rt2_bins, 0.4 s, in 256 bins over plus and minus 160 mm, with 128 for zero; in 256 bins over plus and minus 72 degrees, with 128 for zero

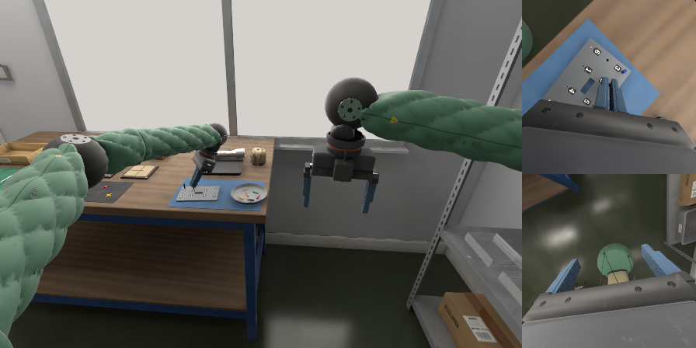R 640 -49 230, 0 0 -100, 0 -100 0, 110. L 975 442 32, -32 39 -86, 78 62 0, 4. Camera 156 18 549, 86 17 -47, 19 -98 0

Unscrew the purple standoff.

0 128 128 128 128 128 128 0 127 128 128 128 128 122 210
